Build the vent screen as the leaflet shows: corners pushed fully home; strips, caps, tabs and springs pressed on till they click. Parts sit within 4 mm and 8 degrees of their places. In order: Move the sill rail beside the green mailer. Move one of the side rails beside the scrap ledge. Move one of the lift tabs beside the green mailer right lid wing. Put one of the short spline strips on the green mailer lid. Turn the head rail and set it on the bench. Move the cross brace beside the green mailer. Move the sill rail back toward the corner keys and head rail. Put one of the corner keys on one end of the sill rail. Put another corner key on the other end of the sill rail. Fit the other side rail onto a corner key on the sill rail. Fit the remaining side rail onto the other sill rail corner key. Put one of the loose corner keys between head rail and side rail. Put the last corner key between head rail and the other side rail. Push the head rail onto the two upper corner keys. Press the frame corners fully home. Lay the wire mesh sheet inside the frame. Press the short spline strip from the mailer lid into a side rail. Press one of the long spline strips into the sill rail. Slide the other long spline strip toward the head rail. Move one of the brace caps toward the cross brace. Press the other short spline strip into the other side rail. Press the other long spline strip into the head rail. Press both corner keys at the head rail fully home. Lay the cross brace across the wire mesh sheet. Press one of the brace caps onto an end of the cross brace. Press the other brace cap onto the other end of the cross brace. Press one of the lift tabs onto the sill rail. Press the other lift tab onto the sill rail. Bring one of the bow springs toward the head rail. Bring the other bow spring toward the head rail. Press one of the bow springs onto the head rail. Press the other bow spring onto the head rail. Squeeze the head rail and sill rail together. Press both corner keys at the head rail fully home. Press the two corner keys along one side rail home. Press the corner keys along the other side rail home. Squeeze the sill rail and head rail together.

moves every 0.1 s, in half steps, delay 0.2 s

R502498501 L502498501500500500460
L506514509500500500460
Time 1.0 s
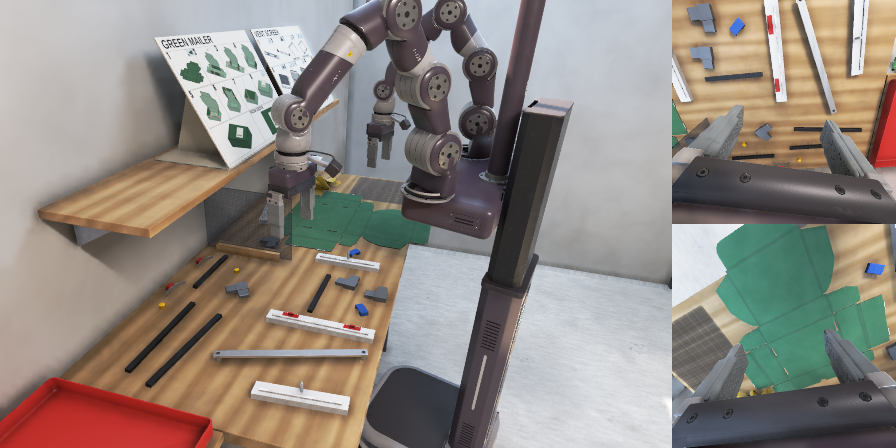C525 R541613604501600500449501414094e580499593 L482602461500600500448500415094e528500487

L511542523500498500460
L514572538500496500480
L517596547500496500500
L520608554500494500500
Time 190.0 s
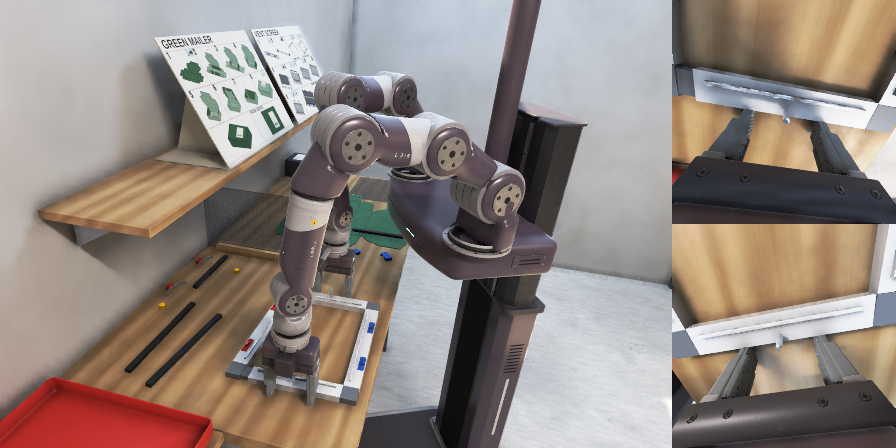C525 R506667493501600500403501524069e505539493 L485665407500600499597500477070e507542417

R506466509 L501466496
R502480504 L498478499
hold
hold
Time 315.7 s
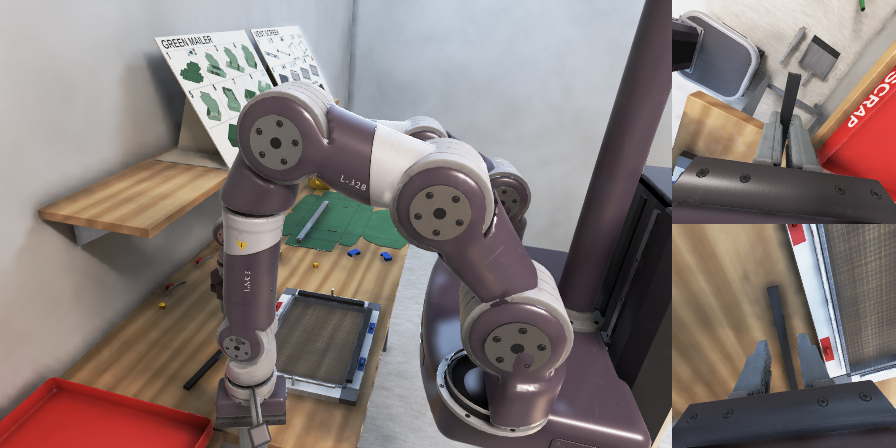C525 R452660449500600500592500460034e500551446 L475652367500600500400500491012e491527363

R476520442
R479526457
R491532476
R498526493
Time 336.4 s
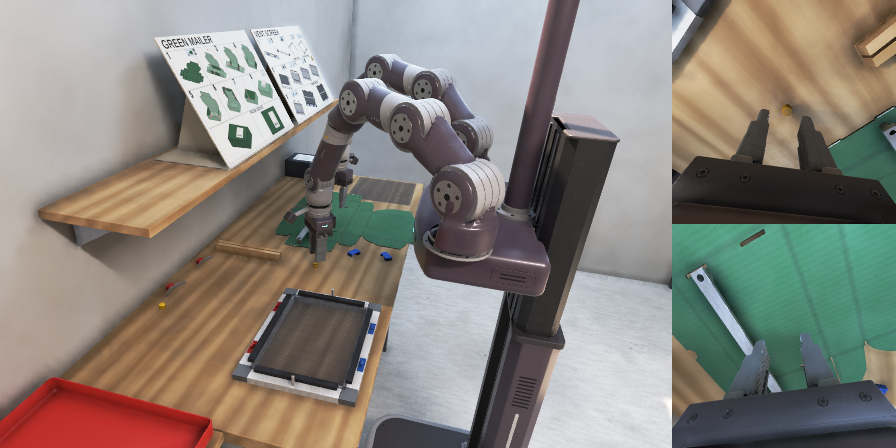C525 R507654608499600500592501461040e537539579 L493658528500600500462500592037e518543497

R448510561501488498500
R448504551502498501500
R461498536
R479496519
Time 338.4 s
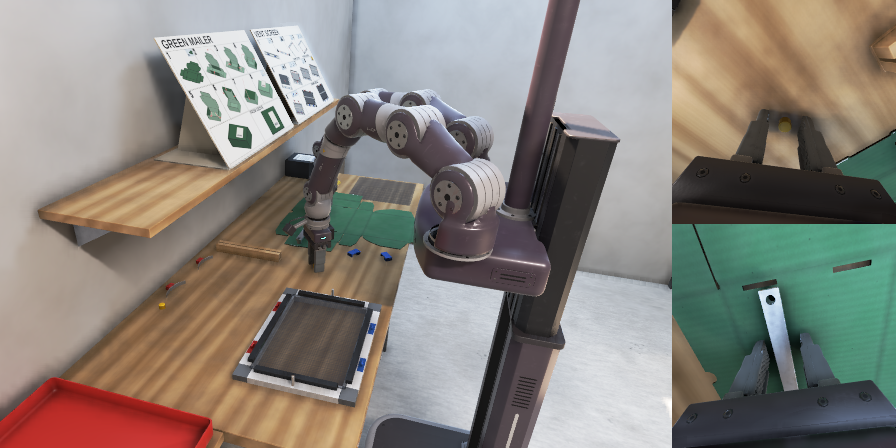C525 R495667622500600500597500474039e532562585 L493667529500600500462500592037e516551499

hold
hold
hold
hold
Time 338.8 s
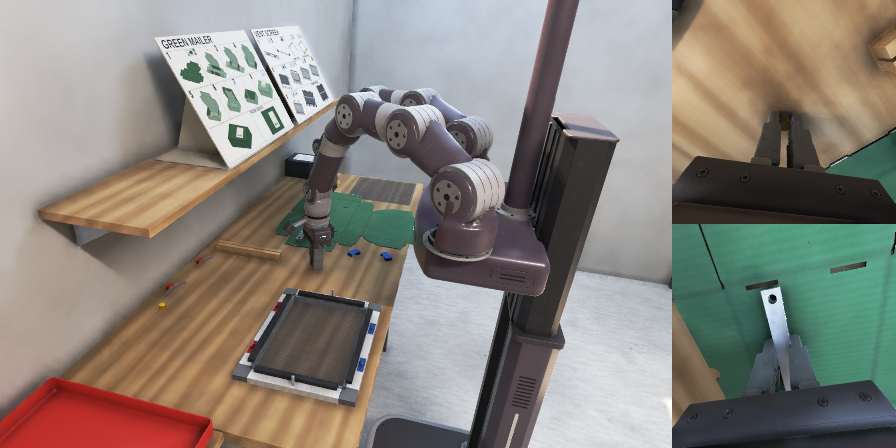C525 R495665622500600500597500474017e532560585 L493666529500600500462500592014e516551499

hold
hold
R502496497
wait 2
R502496497
hold
R501492496 L501494496
R504468495 L501468496
R511442488 L502440491500498500500
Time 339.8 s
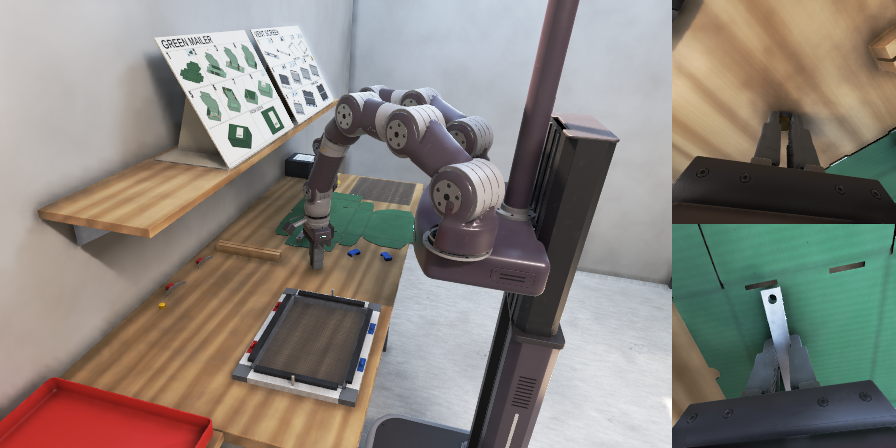C525 R496665622500600500597500474017e532560585 L493666529500600500462500592014e516551498

R539440461 L501428458500490500500
R567454430 L501434418500480500500
R572462406 L500456388500472500500
R557466396 L498478374498468499500
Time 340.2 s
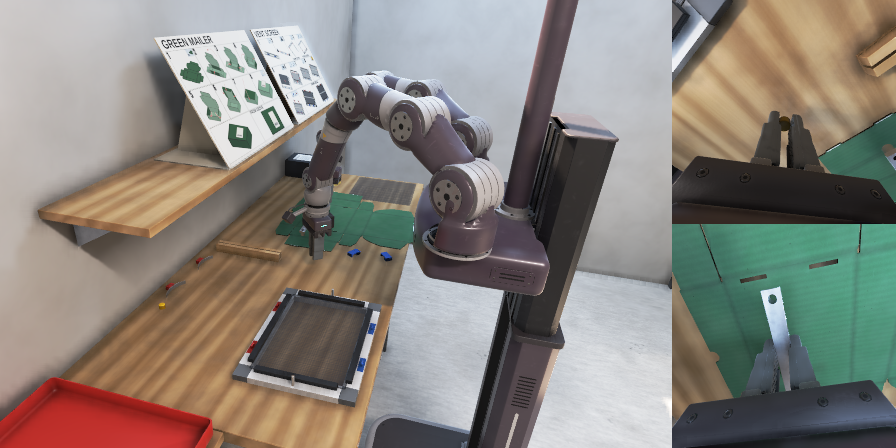C525 R504654612499600501597501474017e535545582 L492652518500600501453499588014e517537492

R530478385 L498490372498468499500
R509490377 L496492370498468499500
R495498372 L497492369497466500500
R493500371 L500492368497466500500
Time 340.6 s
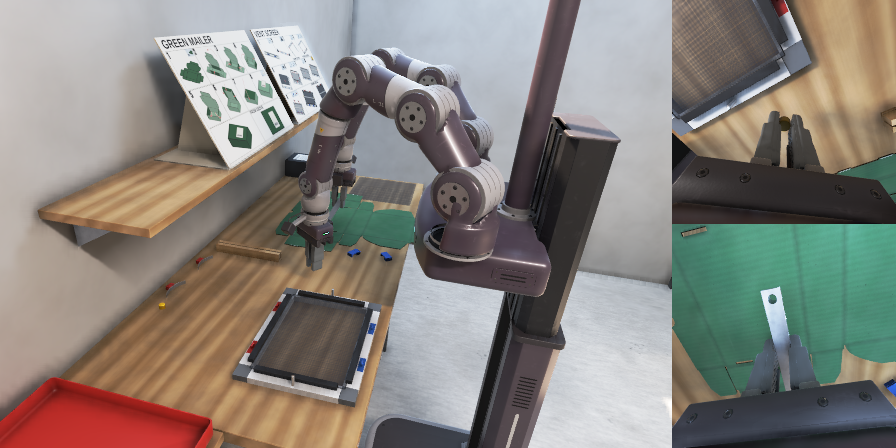C525 R510651592500600501597501474017e536532570 L492650495500600501437499578014e513529478

R493498371 L500490368499466502500
R495498369 L499490370500466500500
R493498368 L499492370498468499500
R492500370 L499492370497468500500
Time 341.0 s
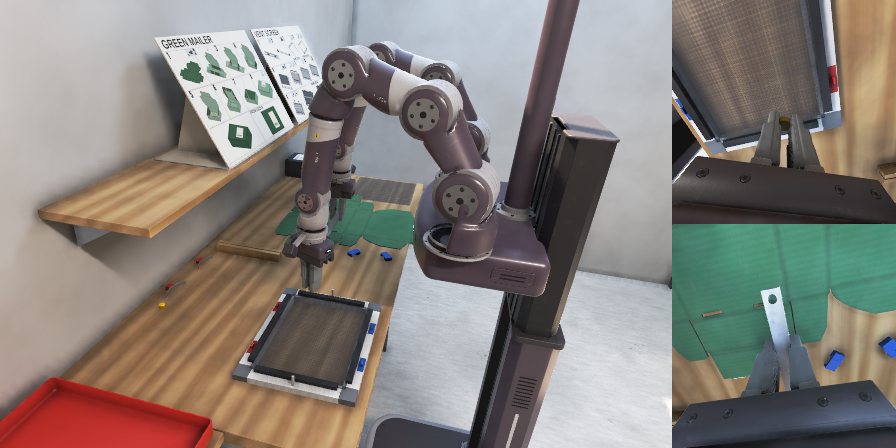C525 R508651566500600501597500474017e532528555 L491648469500600501420499560014e508524461

R492500372 L498492372497466500500
R492498372 L498492372498466499500
R493498371497498500500 L500492383498470499500
R493500371 L499492397499474502500
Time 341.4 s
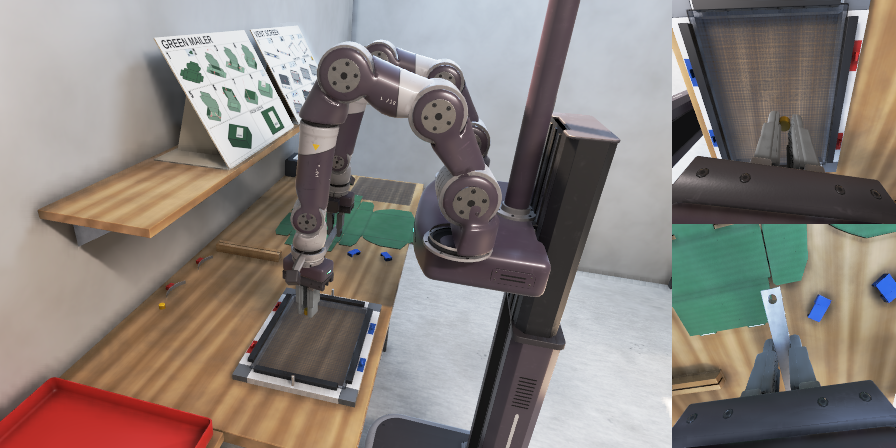C525 R506651541500600501597500474017e529527537 L490647442500600501408500540014e506522441

R493500371 L499494420497480500500
R493500371 L501496441497486500500
R495500372 L501498468498492499500
R492498372 L501498488
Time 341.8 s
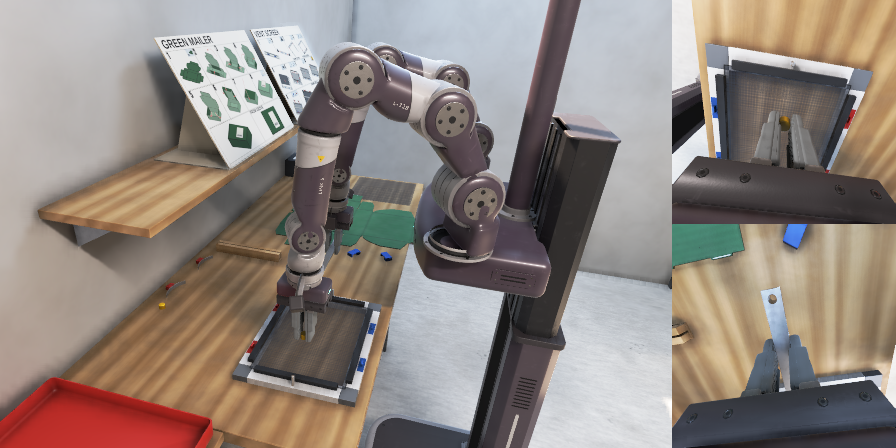C525 R505651514500600502597501475017e529528519 L490646425500600500403500526014e508522428

R492498372
R494500374
R497500383496498499500
R498502399 L502498501
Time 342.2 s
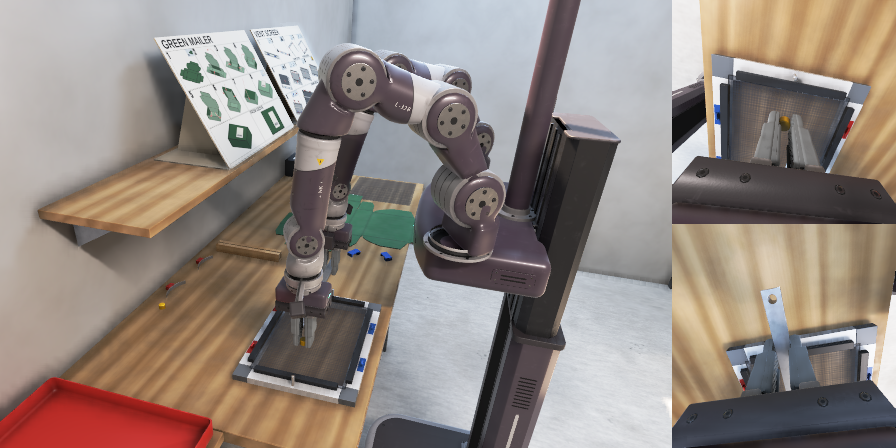C525 R502651489500600502597501475017e531531502 L490646423500600500403500524014e508522427

R498510429
R498518456
R500516480
hold
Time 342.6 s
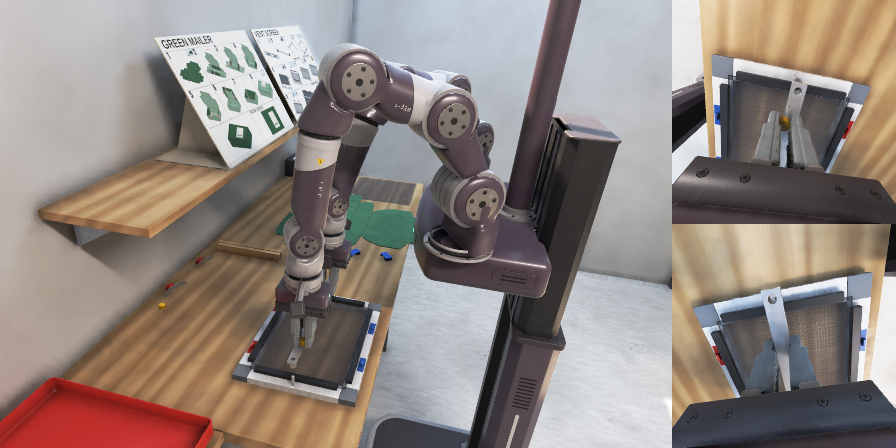C525 R502653473500600501597500476017e532536493 L490646423500600500403500524014e508522427

hold
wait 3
R500500503 L502498504
R502500504
hold
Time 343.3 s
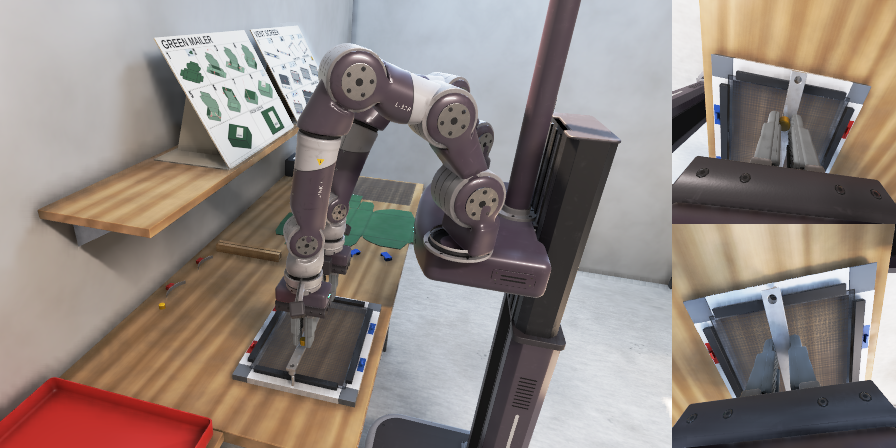C525 R502654472500600500597500476017e531537493 L490646423500600500403500524014e508522427

L503498502
hold
hold
R503502502
R504506505
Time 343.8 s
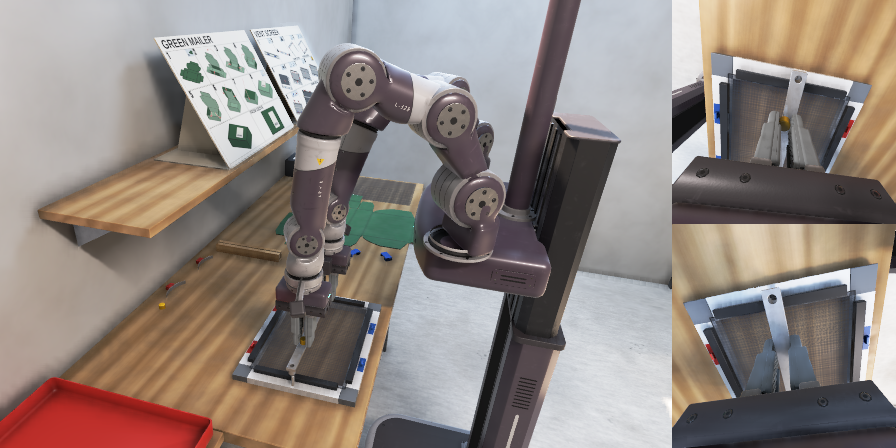C525 R502654473500600500597500476017e531537493 L490646424500600500403500524014e508522428

R504508505
R502506504
R503506502
R502506501
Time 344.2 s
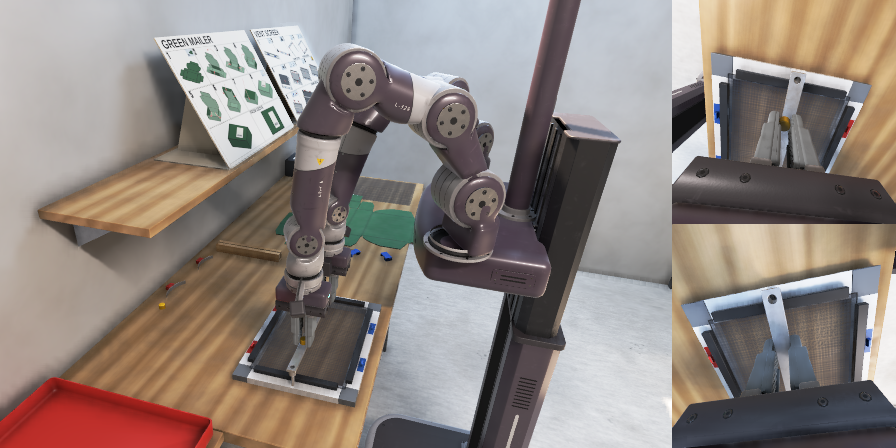C525 R502656473500600500597500476017e531538493 L490646424500600500403500524014e508522428

R502506501
R502504501
hold
R503500500
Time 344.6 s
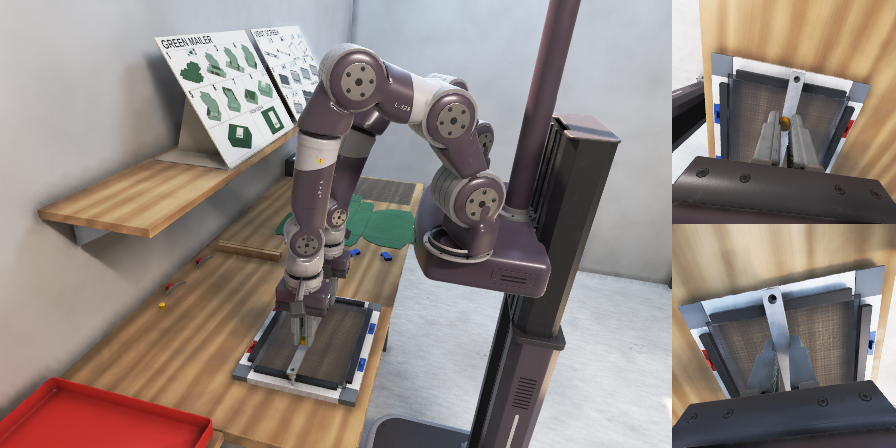C525 R502658473500600500597500476017e530539492 L490646424500600500403500524014e508522428

hold
hold
hold
R502504501500502500500
R500510503
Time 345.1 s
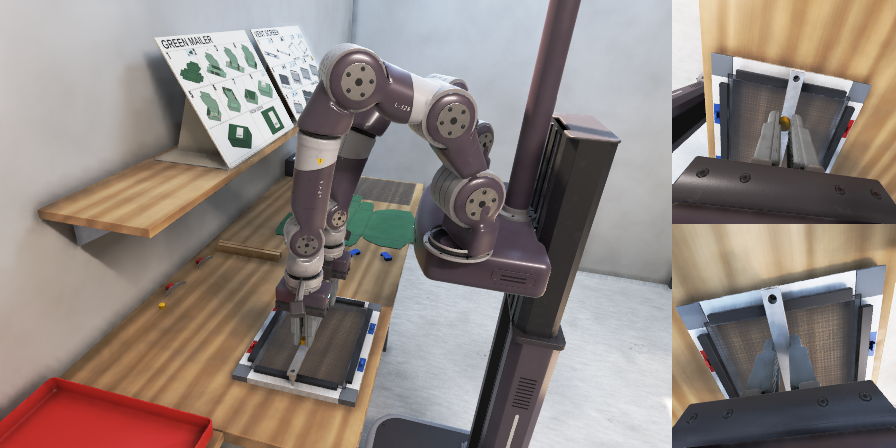C525 R502658473500600500597500476017e530540492 L490646424500600500403500524014e508522428

R503514502
R503514502
R502512501
R502508501
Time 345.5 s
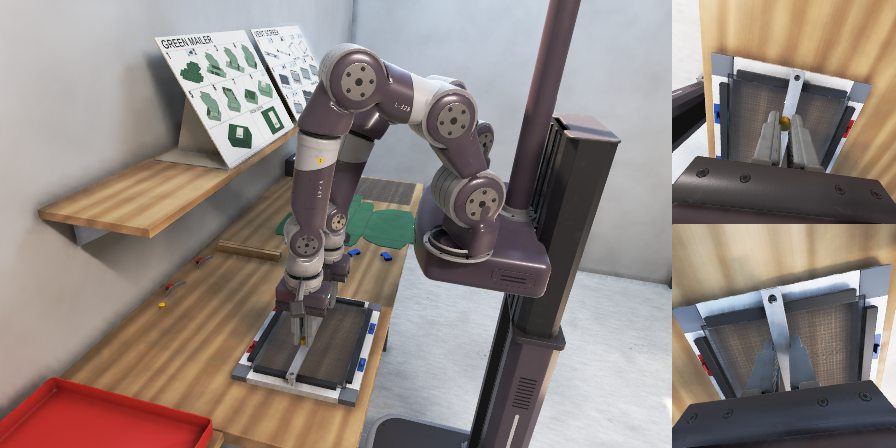C525 R502661473500600501597500475017e529542492 L490646424500600500403500524014e508522428

R502506501
R502504501
hold
hold
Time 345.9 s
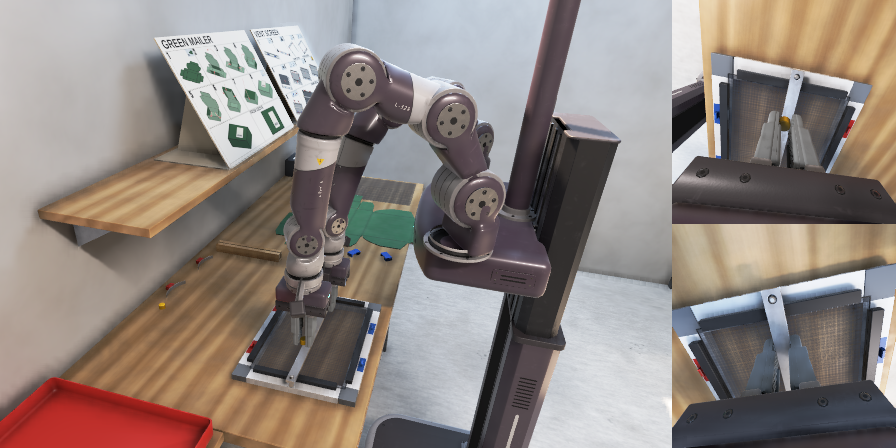C525 R502663473500600501597500475017e529544491 L490646424500600500403500524014e508522428

hold
R502498501500500500516
R502496501
R502480501
R503462502
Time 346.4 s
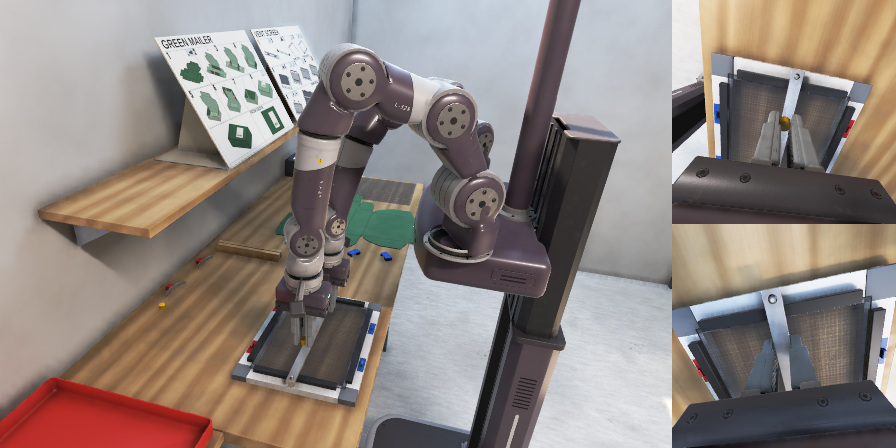C525 R502663473501600501597500475033e529544491 L490646424500600500403500524014e508522428

R502456501
R503464500
R503478500
R503492502
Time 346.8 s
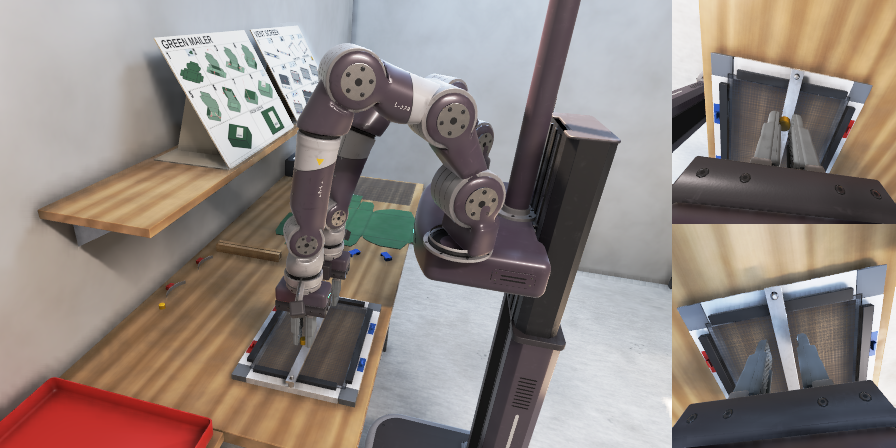C525 R501656473500600500597500475033e531538493 L490646424500600500403500524014e508522428

hold
hold
L499492492
L495490484
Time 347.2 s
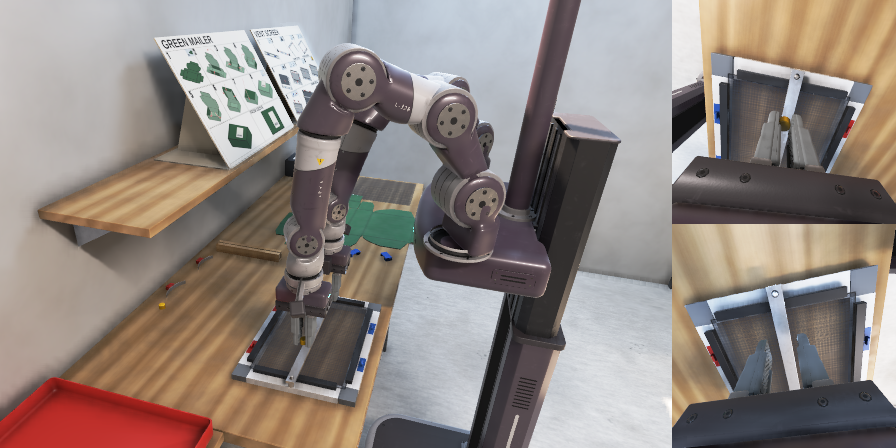C525 R502655473500600501597500475033e531537493 L490646424500600500403500524014e508522428

L490512473
L487538468500502500500
L489546472
L493538482
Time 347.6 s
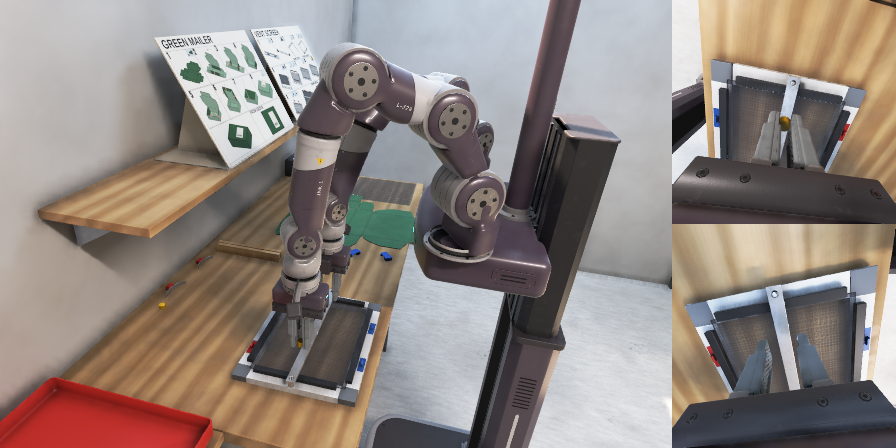C525 R502654473500600501597500475033e531537493 L488647419500600500403500525014e506525423

L499520494
hold
L503496502499500502500
hold
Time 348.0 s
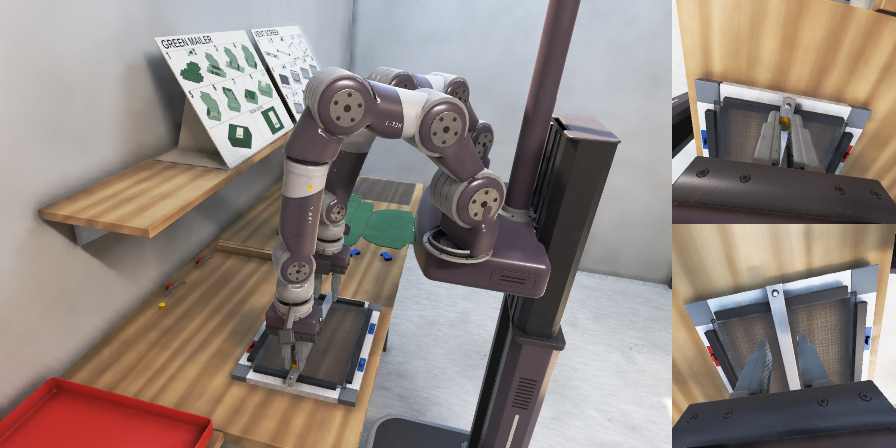C525 R501655473501600501597500475033e531537493 L486654416500600500403500525014e503530421

hold
L499502494
L497504488
L496504485
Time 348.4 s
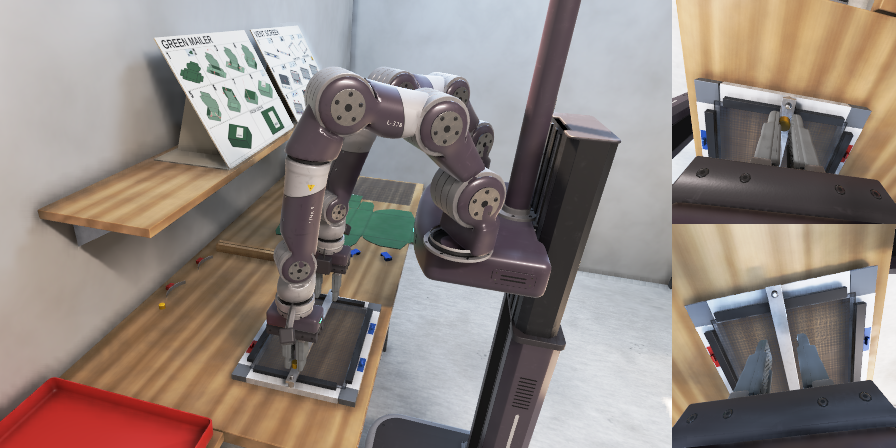C525 R502655473500600501597500475033e531537493 L486654416500600500403500525014e503530421

L497504488500502500500
L498504493
L500504497
hold
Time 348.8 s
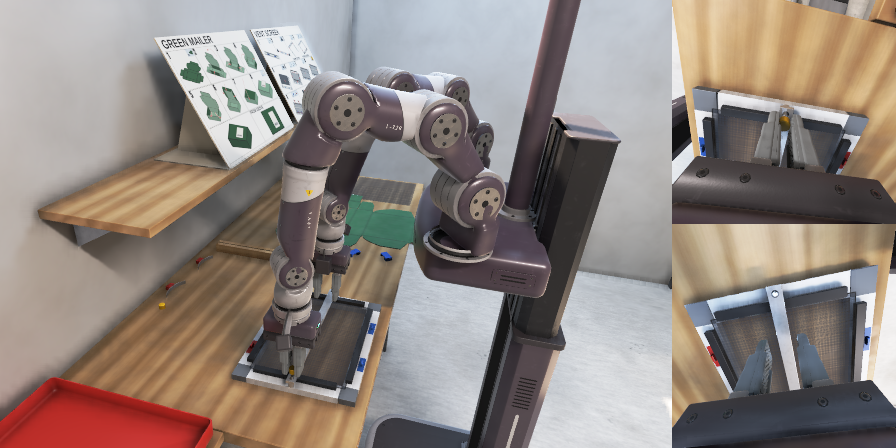C525 R502655473500600501597500475033e531537493 L485656413500600500403500526014e502532419

L503502502
L503502502
L503504502
L502504501
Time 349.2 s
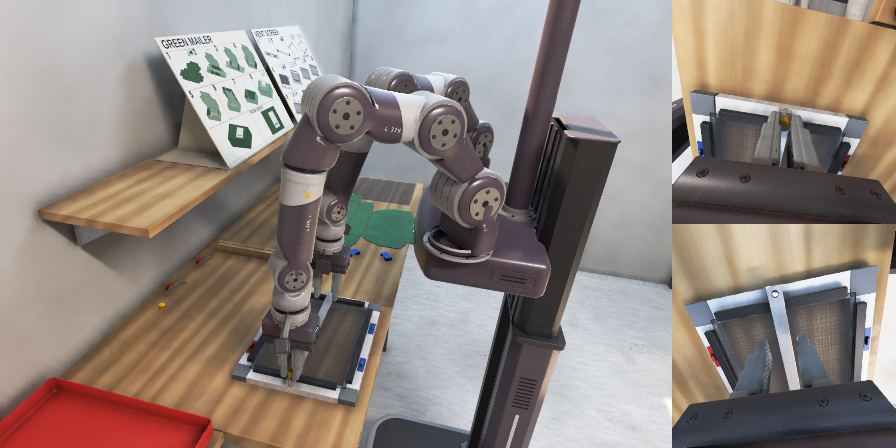C525 R502655473500600501597500475033e531537493 L485657413500600500403500526014e502532419

L502506501
hold
hold
hold
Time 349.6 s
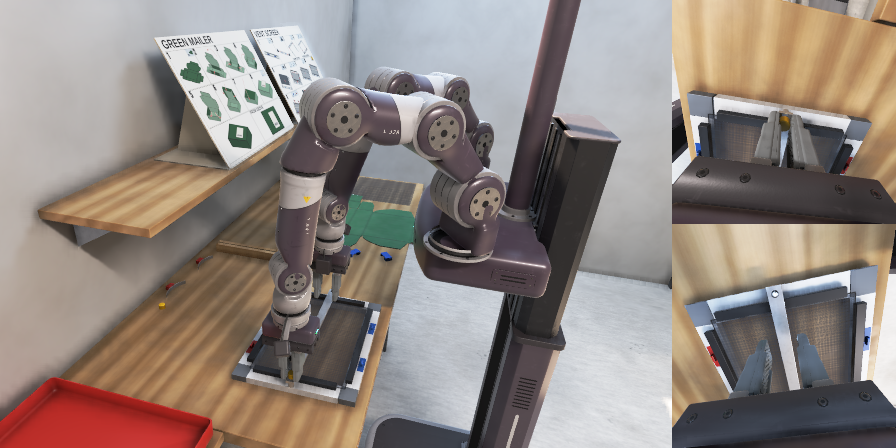C525 R502655473500600501597500475033e531537493 L485658413500600500403500526014e501534419

L502500501
L502504501
L502508501
L502512501
L502516501
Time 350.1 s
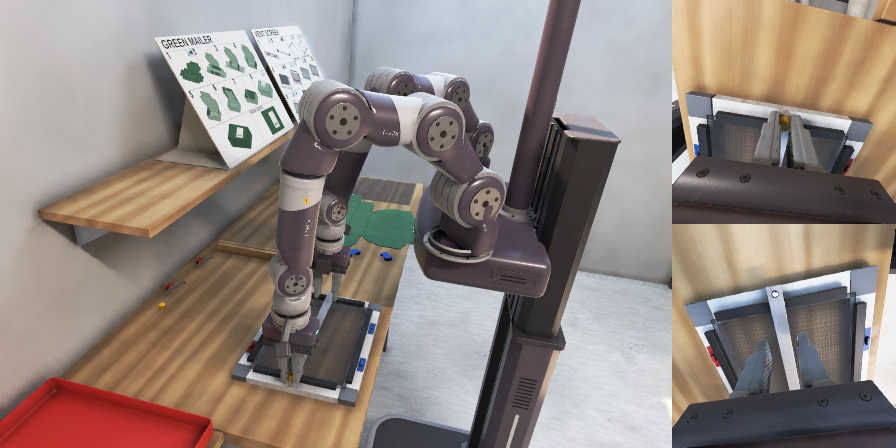C525 R502655473500600501597500475033e531537493 L485658413500600500403500526014e501534418

L502518501
L502520501
L502518501
hold
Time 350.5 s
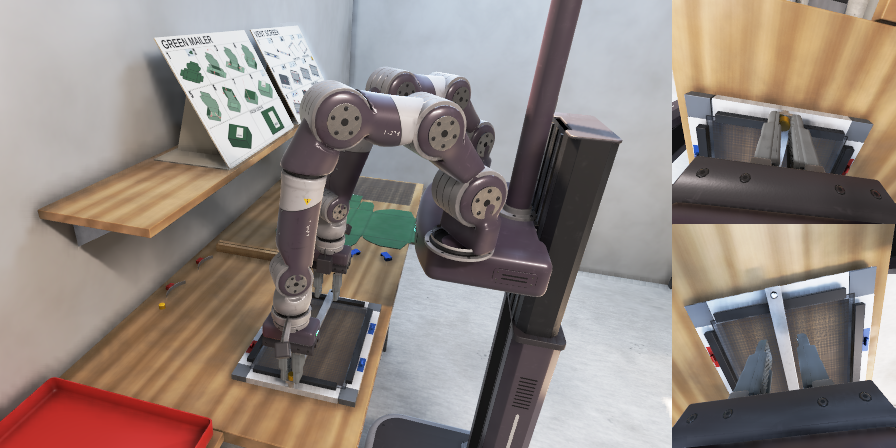C525 R502654474500600501597500475033e531537493 L485659413500600500403500526014e501535418

hold
L502512501500500500500
L502506501
L502502501
L503500500500500500512
